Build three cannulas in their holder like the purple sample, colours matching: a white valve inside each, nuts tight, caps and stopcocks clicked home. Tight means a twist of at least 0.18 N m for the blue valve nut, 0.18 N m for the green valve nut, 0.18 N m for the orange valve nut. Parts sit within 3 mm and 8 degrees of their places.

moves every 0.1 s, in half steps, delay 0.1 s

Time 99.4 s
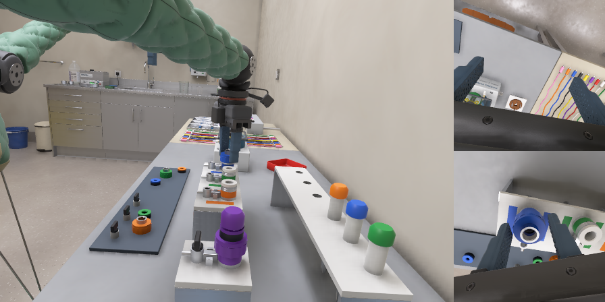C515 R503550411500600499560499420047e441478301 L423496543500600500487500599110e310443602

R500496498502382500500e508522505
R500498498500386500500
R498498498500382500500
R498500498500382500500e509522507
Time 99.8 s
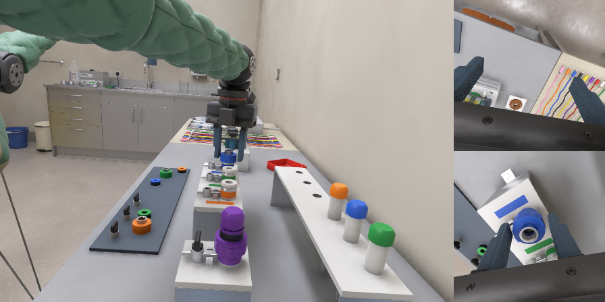C515 R503549411500600500600500492047e442482300 L423496543500600500487500599110e310443602

R498496498500386500500
R498496498500386500500
R498498498500384500500e509520507
R498498498500382500500
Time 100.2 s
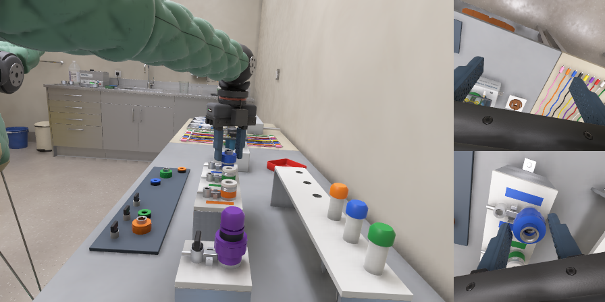C515 R503549411500600500573500568047e442485300 L423496543500600500487500599110e310443602

R498496498500386500500
R498498498500386500500e507518507
R498498498500386500500
R498496498500386500500e507516507
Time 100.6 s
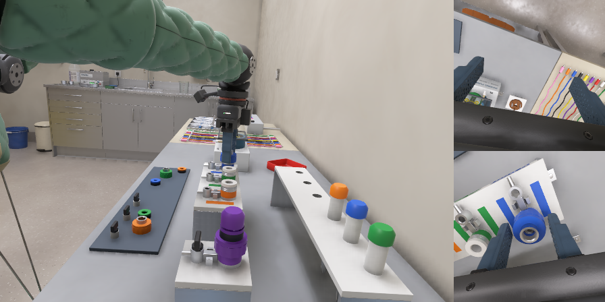C515 R503549411501600500510500599047e442487299 L423496543500600500487500599110e310443602

R498498498500384502500
R500496498500386500500e507514507
R498498498500392500500
R498498498500430500500
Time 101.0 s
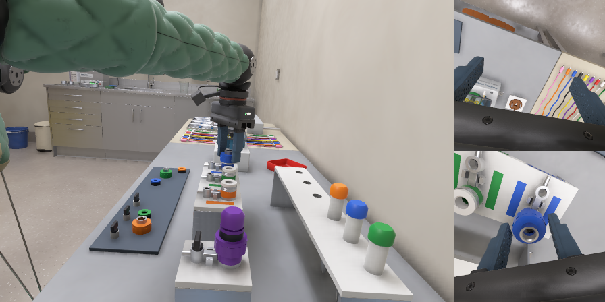C515 R503549411500600500427500569047e443490299 L423496543500600500487500599110e310443602

R498498498500472500500
hold
hold
R498498496500500500460
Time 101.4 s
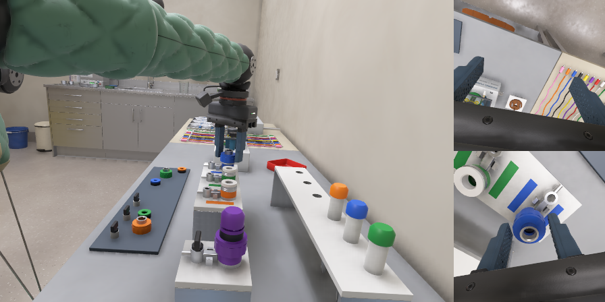C515 R503549411500600500419500559047e443491299 L423496543500600500487500599110e310443602

R498498496500500500460
R498498498500500500460
R498496498500500500463
R498496498500508500500
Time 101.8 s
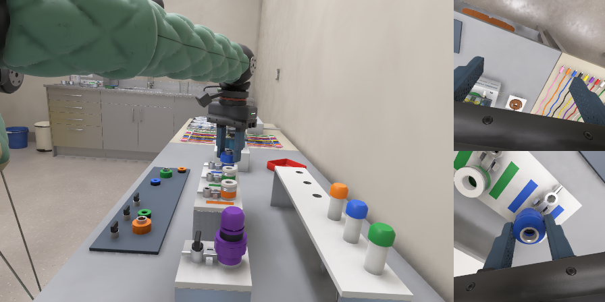C515 R503549411500600500419500559037e443491299 L423496543500600500487500599110e310443602

R498498498500544500500e505498510
R498498498502584500500
R498498498500604500500e503492508
R498498498500608500500
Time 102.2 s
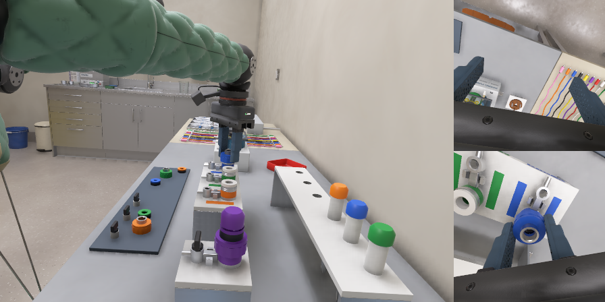C515 R503549410500600500457500590037e443489299 L423496543500600500487500599110e310443602

R500498500500608500500
R500498500500610500500e505494512
R498498498500610500500
R498498498500610498500
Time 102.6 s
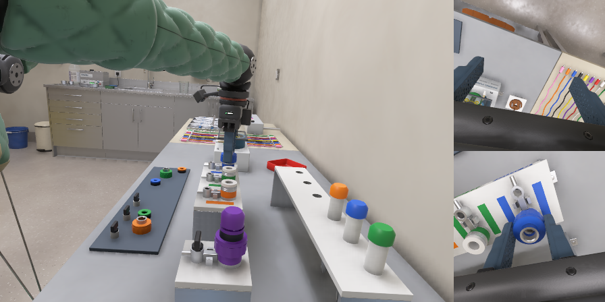C515 R503549411500600500533500594037e442486300 L423496543500600500487500599110e311443602

R498498498500610498500e503492508
R498498498500608500500
R498498498502610500500e503490510
R498498498500608500500
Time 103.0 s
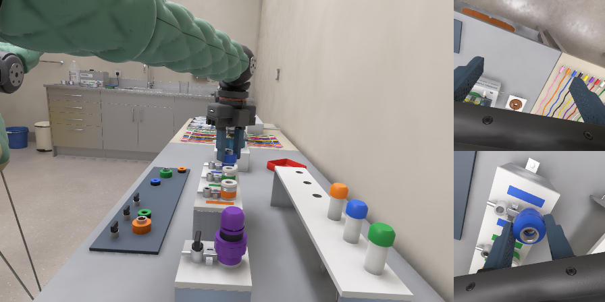C515 R503549411500600500590500543037e442484300 L423496543500600500487500599110e310443602

R498498498500610500500
R498498498500608500500e505490514
R498498498500608500500
R498498498500608500500
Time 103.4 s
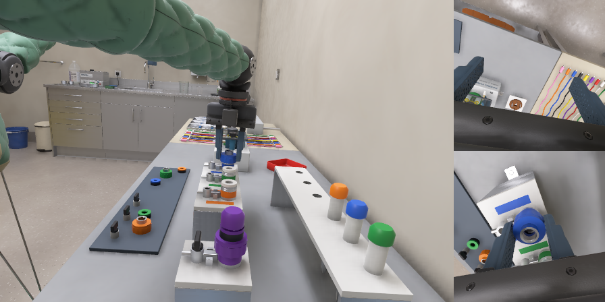C515 R503550411500600500597500476037e442482301 L423496543500600500487500599110e310443601

R498500498500610498500e503490510
R498500498500608500500
R498500498500610500500
R498500498500608500500e503486514
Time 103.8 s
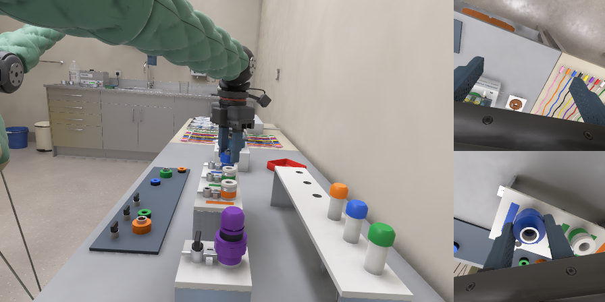C515 R503550411500600500552500415037e441478301 L423496543500600500487500599110e311443602

R498500498500610500500
R498500498500610500500
R498500498500610500500e503488514
R498500498500608500500
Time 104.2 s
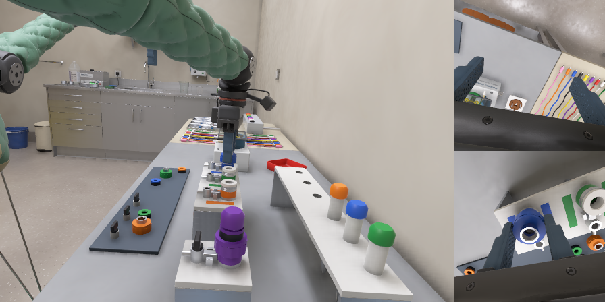C515 R503550411500600500467500406037e441474302 L423496543500600500487500599110e311443601

R498500498500610500500
R498500498500610500500e504484518
R498500498500612500500
R498500498500608500500
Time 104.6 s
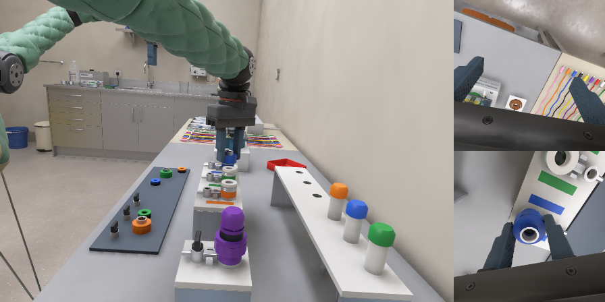C515 R503550411500600500410500457037e440469304 L423496543500600500487500599110e311443601

R498500498500608500500e504484518
R498500498500602500500
R498500498500564500500
R498500498500526500500
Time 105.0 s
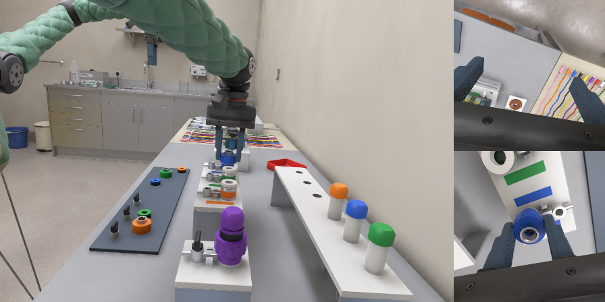C515 R503550411500600500402500522037e439465305 L423496543500600500487500599110e311443601

hold
hold
R498498498500500500500
hold
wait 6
